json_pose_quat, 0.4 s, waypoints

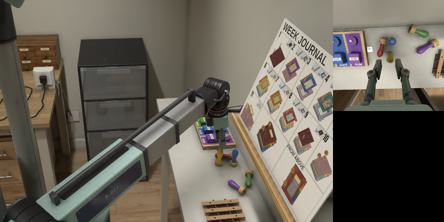R 470 589 953, 17 5 -98, 27 -96 0, 35. Base. Camera 402 -551 1788, -10 84 -53, 99 14 3
{"arm": {"position": [0.470, 0.589, 0.953], "rotation": [0.014, -0.987, -0.135, -0.088], "gripper": 0.035}, "base": [0.000, 0.000, 0.000]}

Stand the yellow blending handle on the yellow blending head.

{"arm": {"position": [0.472, 0.585, 0.908], "rotation": [0.013, -0.987, -0.134, -0.087]}}
